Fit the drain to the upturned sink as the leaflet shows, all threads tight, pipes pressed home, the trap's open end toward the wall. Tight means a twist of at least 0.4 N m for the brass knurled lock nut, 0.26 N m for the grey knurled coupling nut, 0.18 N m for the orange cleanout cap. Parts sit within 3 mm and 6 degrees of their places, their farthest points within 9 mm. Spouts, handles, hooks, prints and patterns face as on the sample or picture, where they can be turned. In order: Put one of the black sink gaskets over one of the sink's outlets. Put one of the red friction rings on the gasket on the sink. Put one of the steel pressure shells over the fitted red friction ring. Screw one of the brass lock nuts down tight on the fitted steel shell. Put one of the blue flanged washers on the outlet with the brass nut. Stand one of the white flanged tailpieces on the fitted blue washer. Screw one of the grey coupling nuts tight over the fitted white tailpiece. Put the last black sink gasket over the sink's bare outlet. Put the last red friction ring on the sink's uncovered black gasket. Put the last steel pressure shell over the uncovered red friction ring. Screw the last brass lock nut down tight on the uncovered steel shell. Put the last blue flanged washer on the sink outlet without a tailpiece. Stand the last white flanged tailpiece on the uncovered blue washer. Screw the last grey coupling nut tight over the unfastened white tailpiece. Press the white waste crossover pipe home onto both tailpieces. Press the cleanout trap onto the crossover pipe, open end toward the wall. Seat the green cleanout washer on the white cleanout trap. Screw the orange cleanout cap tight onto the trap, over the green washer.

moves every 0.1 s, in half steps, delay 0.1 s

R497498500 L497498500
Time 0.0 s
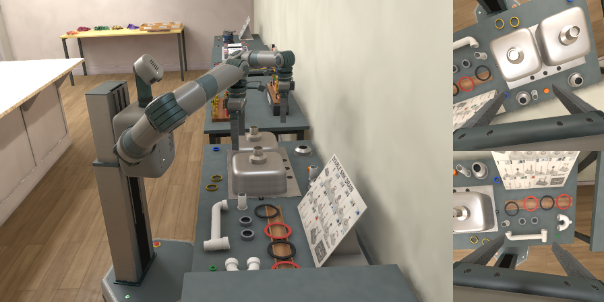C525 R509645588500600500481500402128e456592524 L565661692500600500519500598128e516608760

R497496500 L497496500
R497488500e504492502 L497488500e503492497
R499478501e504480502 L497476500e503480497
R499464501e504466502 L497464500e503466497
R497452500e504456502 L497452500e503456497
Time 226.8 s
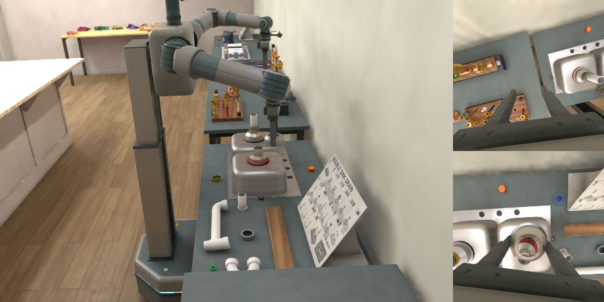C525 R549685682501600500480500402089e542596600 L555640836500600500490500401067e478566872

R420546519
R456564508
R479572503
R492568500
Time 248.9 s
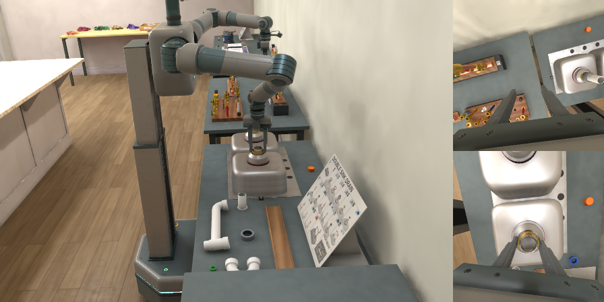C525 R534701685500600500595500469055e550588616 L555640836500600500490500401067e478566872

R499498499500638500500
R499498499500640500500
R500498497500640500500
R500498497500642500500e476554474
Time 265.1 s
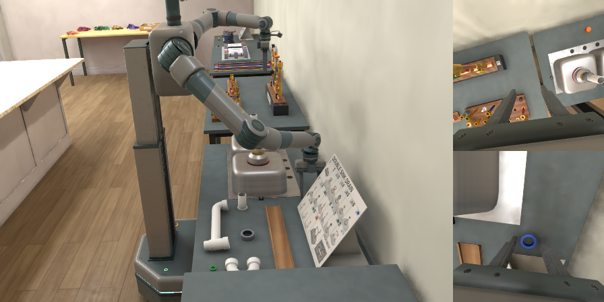C525 R588740640500599484600500499064e521645607 L556640836500600500490500401067e478566872

hold
hold
R497498500500500500460
R497498500500500500460
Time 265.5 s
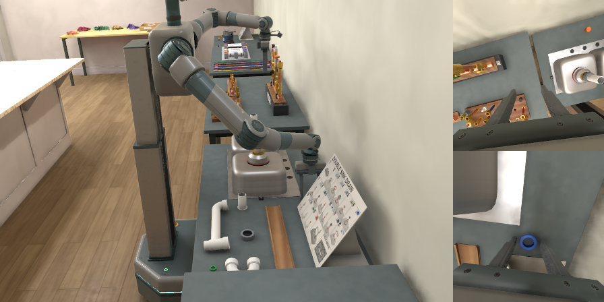C525 R589742639500599484600500499064e520645607 L555640836500600500490500401067e478566872

R499498499500500500460
R499498499500500500490
R497498497500500500490
R497498497500500500490
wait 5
R499482499
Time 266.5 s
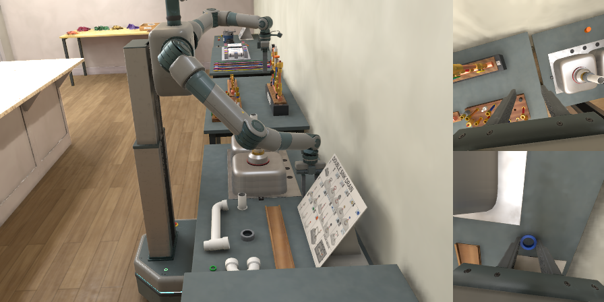C525 R588741639500599484600500499043e520645607 L555640836500600500490500401067e478566872

R497462500
R491428505500496500500
R484402512500490500500e505462458
R471382524501482501500
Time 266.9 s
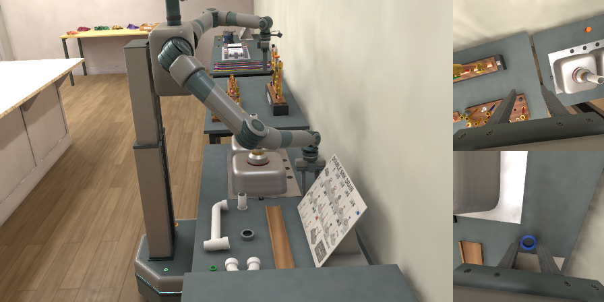C525 R588737640500599484600500500043e520644605 L556640836500600500490500401067e478566872

R456374535501476501500
R439376546503470503500
R431380552501468501500
R424384559501468501500
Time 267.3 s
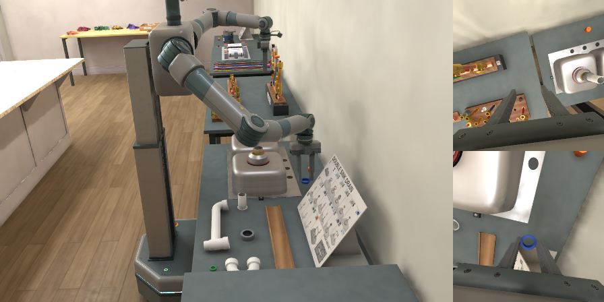C525 R582717645503599485599499512043e520637596 L555640836500600500490500401067e478566872

R420390563501468501500
R415396567501466501500
R412402570500464503500e522474504
R409408573500462503500e539452507
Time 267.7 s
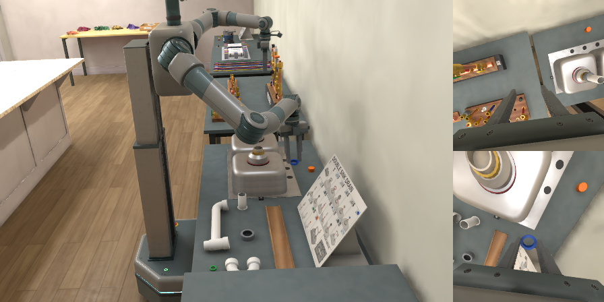C525 R570698655506599486595499530043e521632592 L555640836500600500490500401067e478566872

R406412575500462503500e555432515
R400422578500460503500e563426524
R396434582500458503500e565432541
R393456585499456501500e567442558
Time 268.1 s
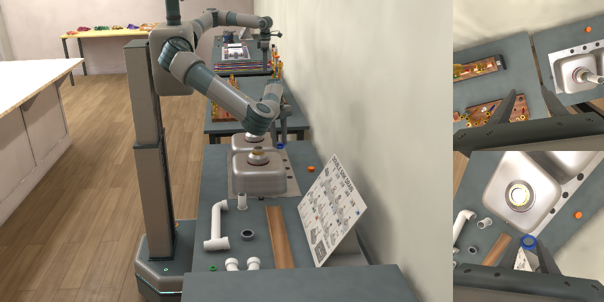C525 R555684668509599487587499550043e528623594 L555640836500600500490500401067e478566872

R395482583499454501500e557468570
R411526571499458501500e534506567
R431564555499464501500e511538553
R456578532500476500500e494546532
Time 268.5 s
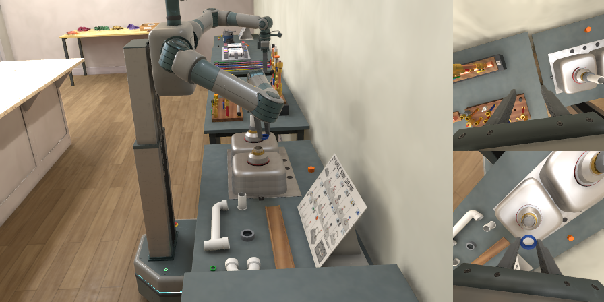C525 R539680681512599489571499570043e537617604 L555640836500600500490500401067e478565872

R477568513
R490542504
hold
hold
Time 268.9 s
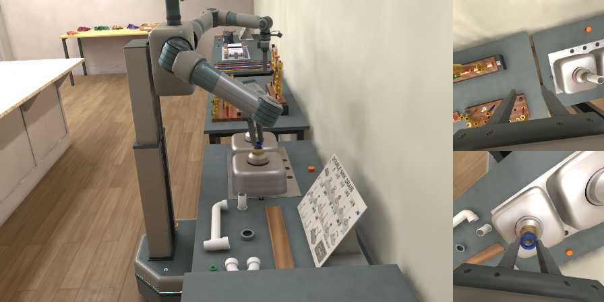C525 R534691685513599490564500577043e536624608 L556640836500600500490500401067e478566872

R499500499
hold
hold
hold
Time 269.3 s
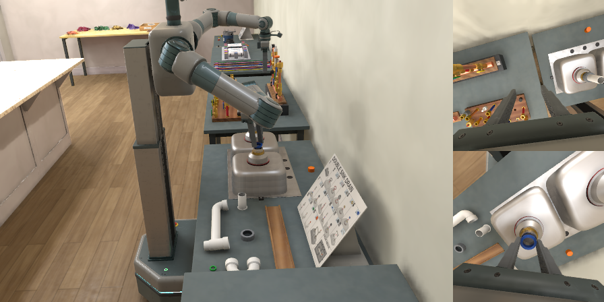C525 R534692685513599490564500577043e535625608 L555640836500600500490500401067e478566872

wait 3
R497506500
R499512501
R499518501
R499518499
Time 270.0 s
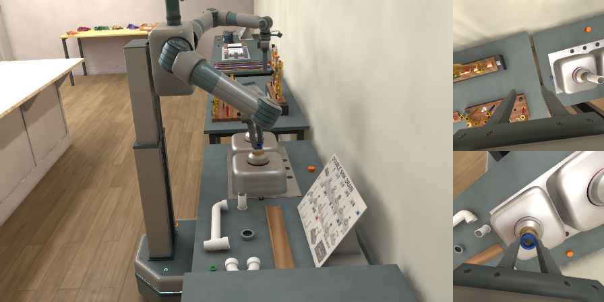C525 R534693686513599490564500577043e535625608 L555640836500600500490500401067e478566872

hold
hold
hold
hold
R499500499500500500513
